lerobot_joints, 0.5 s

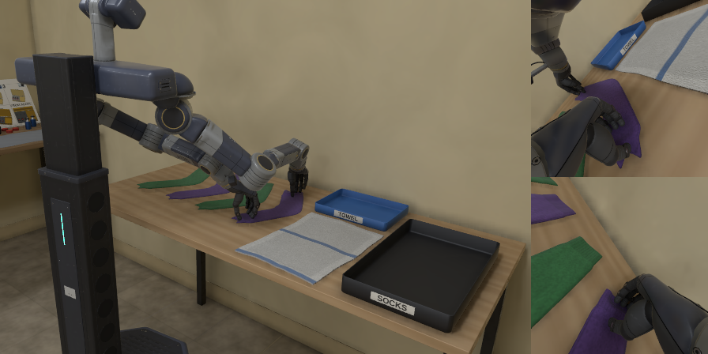R joints 55 56 -68 58 68 -54 -29, 612 -365 16, 2 1 -100, 94 35 2, 27, tips 15 24 124, 21 66 125, 4 67 125, -12 66 122, -27 69 109. L joints -44 61 -78 57 21 -70 75, 307 -331 16, 3 -3 -100, -83 55 -4, 31, tips 14 -21 124, 21 -66 125, 4 -68 125, -12 -66 122, -28 -69 109. Torso joints 571. Base. Camera -999 -1082 661, 84 44 -32, 47 -88 3
{"right_j1.pos": 54.8, "right_j2.pos": 56.3, "right_j3.pos": -68.4, "right_j4.pos": 58.2, "right_j5.pos": 68.1, "right_j6.pos": -53.6, "right_j7.pos": -29.3, "right_grip.pos": 28, "right_thumb_x.pos": 15.2, "right_thumb_y.pos": 24.4, "right_thumb_z.pos": 124.5, "right_index_x.pos": 20.9, "right_index_y.pos": 66.2, "right_index_z.pos": 125.3, "right_middle_x.pos": 4.1, "right_middle_y.pos": 67.2, "right_middle_z.pos": 125.0, "right_ring_x.pos": -12.4, "right_ring_y.pos": 66.0, "right_ring_z.pos": 121.8, "right_little_x.pos": -27.5, "right_little_y.pos": 68.6, "right_little_z.pos": 109.2, "left_j1.pos": -44.1, "left_j2.pos": 60.9, "left_j3.pos": -77.9, "left_j4.pos": 57.0, "left_j5.pos": 21.1, "left_j6.pos": -69.8, "left_j7.pos": 75.2, "left_grip.pos": 33, "left_thumb_x.pos": 14.1, "left_thumb_y.pos": -20.6, "left_thumb_z.pos": 124.1, "left_index_x.pos": 20.9, "left_index_y.pos": -66.1, "left_index_z.pos": 125.4, "left_middle_x.pos": 4.2, "left_middle_y.pos": -68.0, "left_middle_z.pos": 124.9, "left_ring_x.pos": -12.4, "left_ring_y.pos": -66.2, "left_ring_z.pos": 121.7, "left_little_x.pos": -27.7, "left_little_y.pos": -68.7, "left_little_z.pos": 109.2, "t1.pos": 570.8, "forward.pos": 0.0, "left.pos": 0.0, "turn_left.pos": 0.0}

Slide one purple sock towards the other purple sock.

{"right_j1.pos": 55.8, "right_j2.pos": 55.5, "right_j3.pos": -68.6, "right_j4.pos": 58.9, "right_j5.pos": 68.0, "right_j6.pos": -53.7, "right_j7.pos": -29.8, "right_grip.pos": 12, "right_thumb_x.pos": 15.1, "right_thumb_y.pos": 32.6, "right_thumb_z.pos": 124.6, "right_index_x.pos": 20.9, "right_index_y.pos": 57.0, "right_index_z.pos": 125.4, "right_middle_x.pos": 4.1, "right_middle_y.pos": 59.6, "right_middle_z.pos": 125.0, "right_ring_x.pos": -12.4, "right_ring_y.pos": 55.6, "right_ring_z.pos": 121.8, "right_little_x.pos": -27.6, "right_little_y.pos": 59.0, "right_little_z.pos": 109.3, "left_j1.pos": -44.7, "left_j2.pos": 60.9, "left_j3.pos": -77.8, "left_j4.pos": 54.7, "left_j5.pos": 20.9, "left_j6.pos": -68.2, "left_j7.pos": 74.9, "left_grip.pos": 15, "left_thumb_x.pos": 15.0, "left_thumb_y.pos": -19.0, "left_thumb_z.pos": 124.0, "left_index_x.pos": 20.9, "left_index_y.pos": -56.0, "left_index_z.pos": 125.6, "left_middle_x.pos": 4.2, "left_middle_y.pos": -60.3, "left_middle_z.pos": 125.9, "left_ring_x.pos": -12.4, "left_ring_y.pos": -56.6, "left_ring_z.pos": 121.7, "left_little_x.pos": -27.8, "left_little_y.pos": -59.0, "left_little_z.pos": 109.2, "t1.pos": 570.2, "forward.pos": -0.1, "left.pos": 0.1, "turn_left.pos": 0.0}
